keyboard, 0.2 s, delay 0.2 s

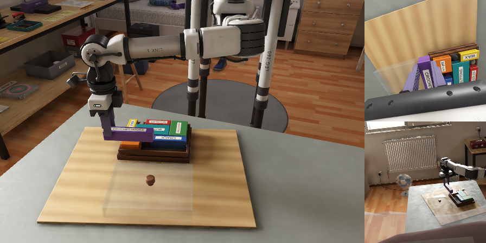R -200 480 675, 0 100 0, 6 0 100, 26. Base. Camera 613, 0 56 83, 100 -1 0

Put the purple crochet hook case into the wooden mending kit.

> d26 f10 w8 x11
